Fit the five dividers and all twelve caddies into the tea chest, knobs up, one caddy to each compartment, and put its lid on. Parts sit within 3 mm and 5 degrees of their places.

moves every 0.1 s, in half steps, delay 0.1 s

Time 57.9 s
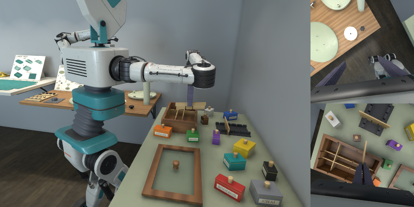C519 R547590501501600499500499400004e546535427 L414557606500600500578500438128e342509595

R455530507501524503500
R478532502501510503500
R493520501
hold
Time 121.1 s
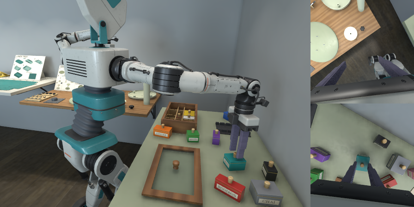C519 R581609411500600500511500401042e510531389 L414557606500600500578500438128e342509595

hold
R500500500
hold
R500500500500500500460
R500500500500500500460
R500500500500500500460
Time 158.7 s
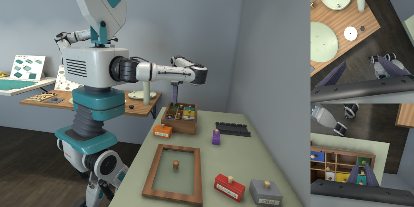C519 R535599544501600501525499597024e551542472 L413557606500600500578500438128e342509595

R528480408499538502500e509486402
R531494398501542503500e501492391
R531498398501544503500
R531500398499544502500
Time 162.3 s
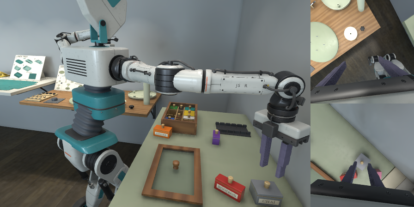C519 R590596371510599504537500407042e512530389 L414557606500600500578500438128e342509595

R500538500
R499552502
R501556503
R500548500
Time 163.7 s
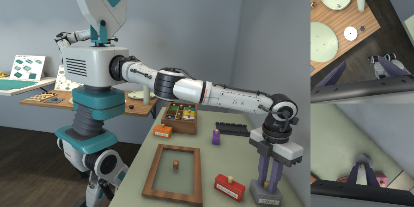C519 R590611371510599504537500407015e512535389 L414557606500600500578500438128e342509595

hold
R500488500
R500470500
R499446502
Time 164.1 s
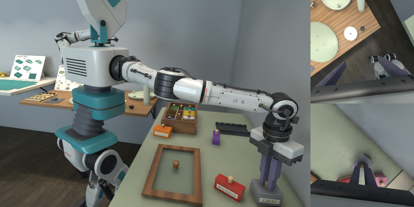C519 R590609371510599504537500407015e512535389 L414557606500600500578500438128e342509595

R498424504
R495414518500492500500
R487414541500480500500
R477430567500470500500
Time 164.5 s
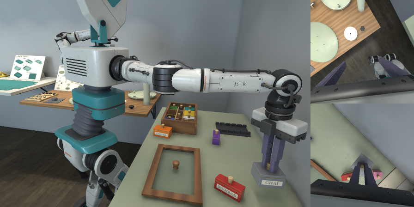C519 R589592374510599504541500409015e510530389 L414557606500600500578500438128e342509595

R470454587500466500500
R466476598502464501500
R464492603502462501500
R462498607502462501500e483510493
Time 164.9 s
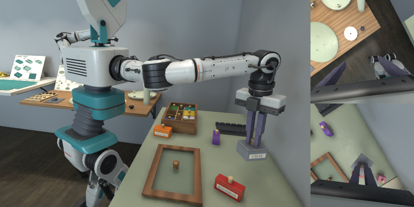C519 R582583393509599506563499423015e503526386 L414557606500600500578500438128e342509595

R462500607504462502500
R463500608504462502500
R464502606502462501500
R463502608502462501500
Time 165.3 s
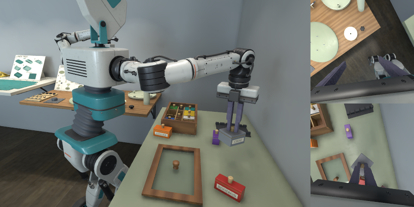C519 R574583416506599508583499444015e500528385 L414556606500600500578500438128e342509595

R462500607502464501500
R463500605501464503500
R463500605501462503500e540510515
R463500605502462501500e546512521
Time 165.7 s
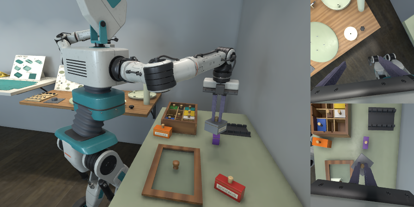C519 R566583439503600509595500469015e504528386 L414557606500600500578500438128e342509595

R464500603502464501500e552508526
R464500603502464501500e558508532
R464498603502462501500e565512540
R464500603502462501500
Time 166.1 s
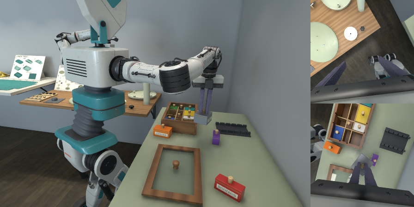C519 R558583462500600510600500497015e516530392 L414556606500600500578500438128e342509595

R464502603502464501500
R466508595502468501500
R471518582502472501500
R479526559502480501500
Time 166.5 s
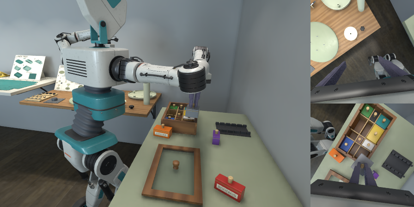C519 R550585484497599510597500524015e531533404 L414557606500600500578500438128e342509595

R490532531502490501500
R497526510
R499512502
hold
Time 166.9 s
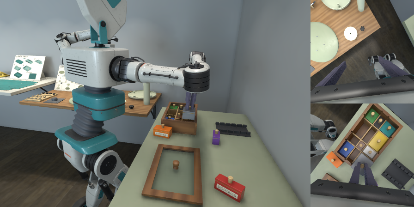C519 R548591490496599510595501531015e536534410 L414557606500600500578500438128e342509595

hold
R499502502
R497508505
R498516504
R500520500
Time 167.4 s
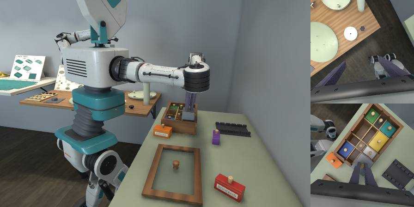C519 R547592491496599510595501530015e536534410 L414557606500600500578500438128e342509595

R501520498
R500520496
R502518496
R501516498
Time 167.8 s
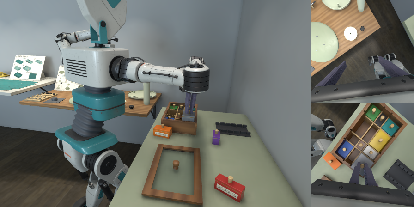C519 R547597490496599510595501530015e536534410 L414557606500600500578500438128e342509595

R500516500
R499516502
R500510500
R500502500
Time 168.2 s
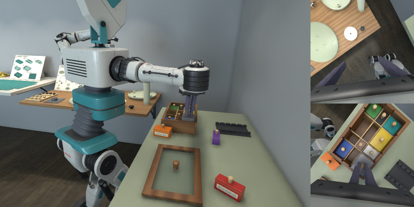C519 R547601490496599510595501530015e536534409 L414557606500600500578500438128e342509595

hold
hold
R500510500
R500522500
R500528500
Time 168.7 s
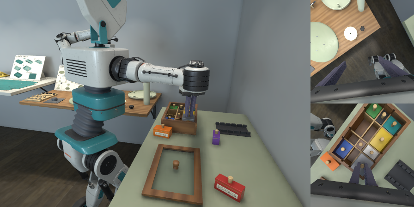C519 R547601490496599510595501530015e536534409 L414557606500600500578500438128e342509595

R500528500
R500524500
R500520500500500500510
R500510500500500500509
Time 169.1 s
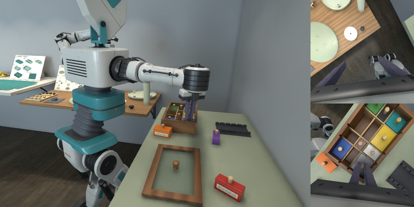C519 R548608490496599510595501530015e536534410 L414557606500600500578500438128e342509595

R500502500
hold
hold
hold
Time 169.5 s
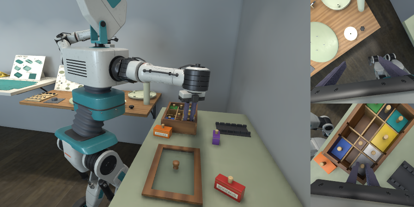C519 R547609490496599510595501530025e536535410 L414557606500600500578500438128e342509595

hold
hold
R500478500
R500452500
R500430500
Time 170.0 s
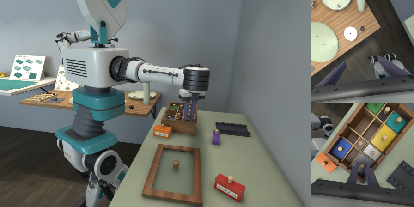C519 R548606490496599510595501530024e536534409 L414557606500600500578500438128e342509595

R500422500
R500432500
R499452502
R499476502
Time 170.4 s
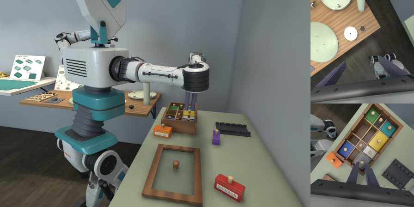C519 R547590490496599510595500530024e536534410 L414557606500600500578500438128e342509595

hold
R501500498
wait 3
B500500496
B500500485
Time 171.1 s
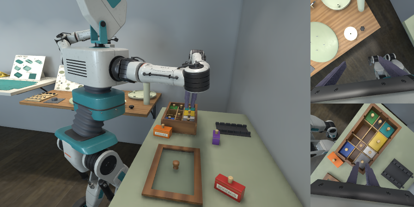C519 R547588490496599510595501530024e536534410 L414557606500600500578500438128e342509595

B500500469
R501500498 L503500499 B500500454
B500500442
L503500499 B500500435
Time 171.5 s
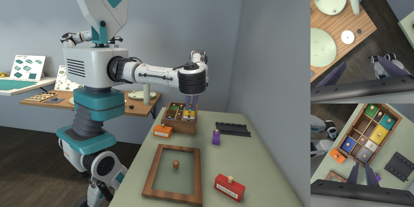C519 R547588479497599510598501522024e529534400 L424557606500600500572500431128e352509601

R498500499 B500500432
B500500434
B500500439
R500500500 B500500448
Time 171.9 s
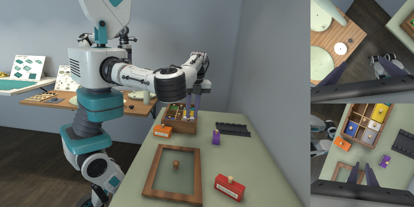C519 R543588453499599511600501502024e509534380 L449557602500600500557500418128e377509613

B500500461
L499500502 B500500477
R501500503
L496500503
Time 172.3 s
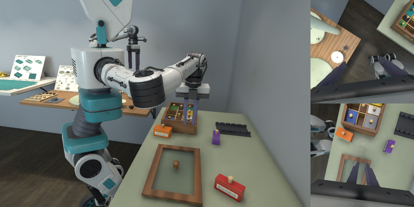C519 R538588438501599511599501489024e495534369 L463557598500600500546500411128e393509617

L497500501
hold
hold
hold
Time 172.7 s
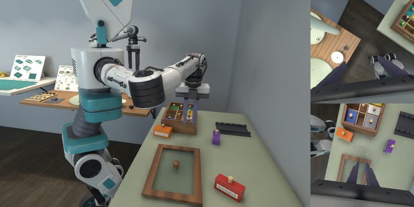C519 R538588438500599511599501489024e496534370 L463557598500600500546500411128e393509617

R490502515497502501518
R478506531496504500500
R468510546491508500500
R460512556487514502500
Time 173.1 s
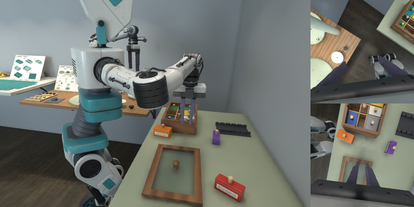C519 R535589442501600508599500487034e498534371 L463557598500600500546500411128e393509617

R454514566484516505500
R448514574482516504500
R447514576482518504500
R446514573483518506500e579510605
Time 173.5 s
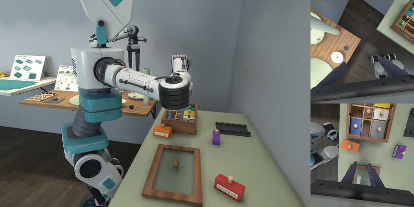C519 R524592458499600495597500475042e515540385 L463557598500600500546500411128e393509617

R451512564485516506500e561488596
R460508556488514505500e545478580
R469508544494510503500e529476559
R478506531496504503500e518478542
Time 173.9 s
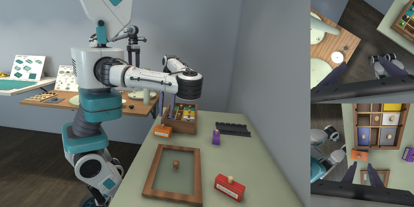C519 R515595471494599485593500464042e529539406 L463556598500600500546500411128e393509617

R489504517499502502500e508488518
hold
hold
hold
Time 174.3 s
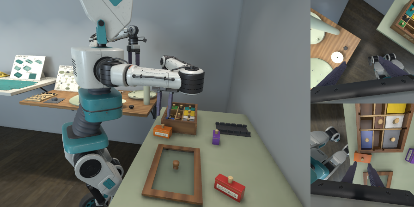C519 R512595474494598484593500463042e532536412 L463557598500600500546500411128e393509617

R500518500
R500538500
R498552499
R498556499
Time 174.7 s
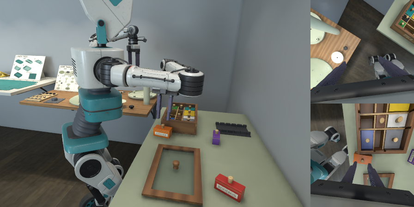C519 R512601474493598484593500463042e532538412 L463557598500600500546500411128e393509617

R500548500
R502534501
R500518500
hold
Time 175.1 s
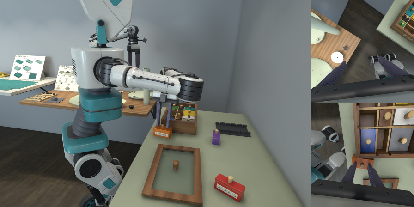C519 R512610474493598484593500463042e531543411 L463557598500600500546500411128e393509617

hold
hold
R502500501500500500460
R502500501500500500460
R500500500500500500460
